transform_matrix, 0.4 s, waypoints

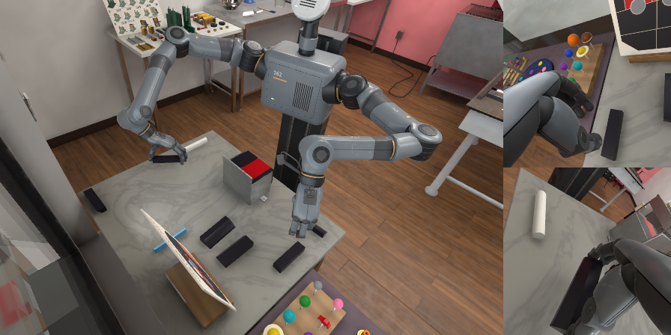R 510 -325 64, 10 6 -99, -68 74 -2, 96, tips 17 -19 119, 30 115 119, 6 113 123, -18 102 121. L 585 259 178, -9 -10 -99, -88 -47 13, 35, tips 16 -21 124, 26 -73 124, 6 -72 125, -13 -41 67. Base. Camera 1081 378 854, -63 -35 -69, -53 84 6
right matrix: -0.731 -0.675 0.097 0.510 -0.673 0.737 0.056 -0.325 -0.109 -0.025 -0.994 0.064; gripper: 0.096; thumb: 0.017 -0.019 0.119; index: 0.030 0.115 0.119; middle: 0.006 0.113 0.123; ring: -0.018 0.102 0.121
left matrix: 0.476 -0.875 -0.087 0.585 -0.878 -0.467 -0.102 0.259 0.049 0.125 -0.991 0.178; gripper: 0.035; thumb: 0.016 -0.021 0.124; index: 0.026 -0.073 0.124; middle: 0.006 -0.072 0.125; ring: -0.013 -0.041 0.067
base: 0.000 0.000 0.000

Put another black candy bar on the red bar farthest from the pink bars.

right matrix: -0.898 -0.420 0.131 0.518 -0.423 0.906 0.006 -0.294 -0.121 -0.050 -0.991 0.086; thumb: 0.018 0.004 0.124; index: 0.028 0.091 0.127; middle: 0.006 0.098 0.126; ring: -0.017 0.102 0.121
left matrix: 0.475 -0.876 -0.086 0.585 -0.878 -0.467 -0.103 0.260 0.050 0.124 -0.991 0.178; middle: 0.006 -0.073 0.125; ring: -0.013 -0.040 0.066
